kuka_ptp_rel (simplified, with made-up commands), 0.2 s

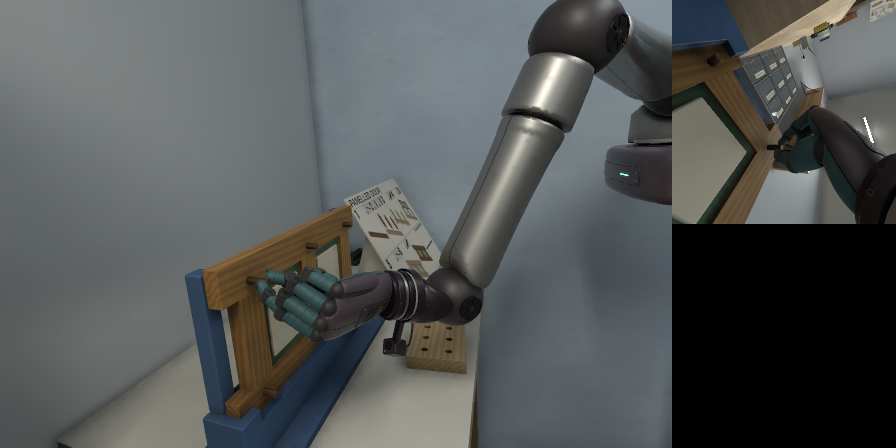R joints -53 82 -10 71 11 -76 -109, 602 499 230, 90 9 43, -1 98 -17, 0, tips 15 37 124, 16 58 125, 7 45 64, -10 43 57, -22 41 52. Torso joints 821. Base. Camera 367 836 377, 39 -90 -21, -92 -38 -9

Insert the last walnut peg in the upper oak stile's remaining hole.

PTP_REL {A1 0.31, A2 0.25, A3 -0.16, A4 -0.65, A5 -0.23, A6 0.39, A7 0.21}
GRIP(0.1)
